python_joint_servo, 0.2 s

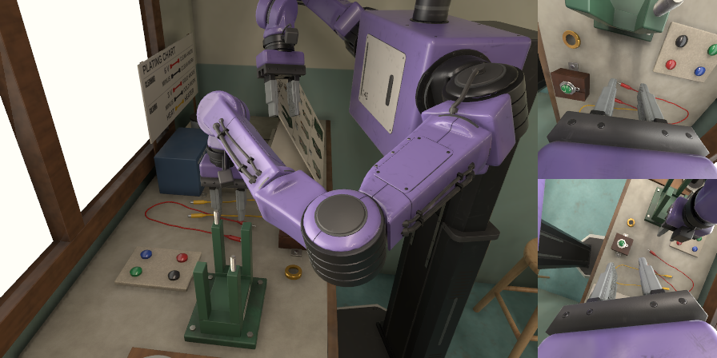R joints 132 54 66 139 107 62 -52, 312 -48 1082, -3 48 -88, 95 29 13, 39. L joints 65 35 106 110 29 122 107, 438 84 917, -1 0 -100, 98 -20 -1, 38. Torso joints 775. Base. Camera 431 726 1377, -10 -85 -51, -99 11 1
right.servo_j([2.306, 0.949, 1.151, 2.429, 1.864, 1.078, -0.907])
right.gripper.move(0.039)
left.servo_j([1.128, 0.608, 1.857, 1.918, 0.512, 2.124, 1.871])
left.gripper.move(0.038)
torso.move(0.775)
base.move(0.000, 0.000, 0.000)

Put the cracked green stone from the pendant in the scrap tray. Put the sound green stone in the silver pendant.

right.servo_j([2.298, 0.571, 1.078, 2.423, 1.601, 0.942, -0.477])
right.gripper.move(0.033)
left.servo_j([1.200, 0.476, 1.852, 1.582, 0.547, 2.061, 1.715])
